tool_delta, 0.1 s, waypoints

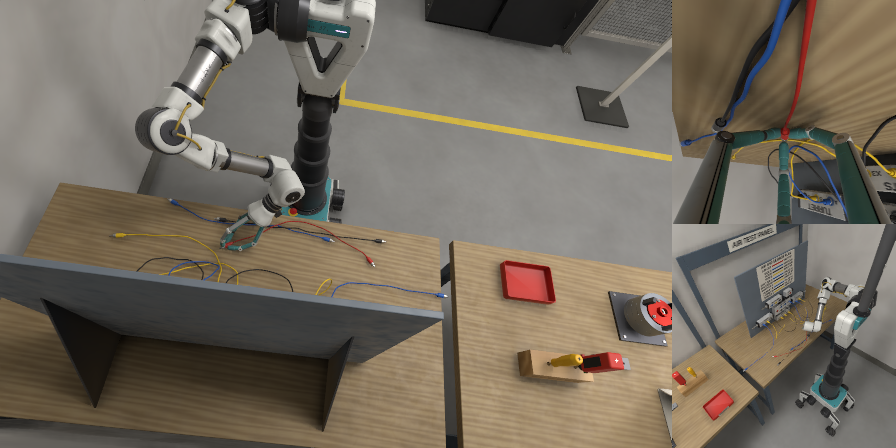R -197 1151 476, -64 68 -36, 17 -33 -93, 13, tips 0 -10 199, 9 8 199, -14 8 199. Base. Camera 1964, 12 89 44, 99 -13 0

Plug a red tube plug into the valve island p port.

R490507490500500501487t500508497i494487496 B500500500
